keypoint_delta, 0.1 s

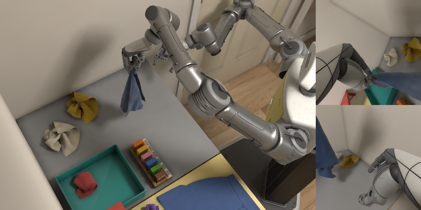R 102 1330 1022, -34 79 -51, -92 -18 34, 42, tips 12 11 134, 16 91 136, 6 47 80, -11 43 71. L -32 1139 847, -4 91 -42, 99 11 13, 0, tips 17 -42 133, 18 -57 134, 7 -48 68, -11 -47 60. Base. Camera 1504, 5 85 52, 100 -6 0

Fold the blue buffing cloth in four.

R508503496491487482486487493t500499500i500500500m500500500r501500500 L503504504513493487504492484t501486495i502514494m500501501r500500500 B500500500
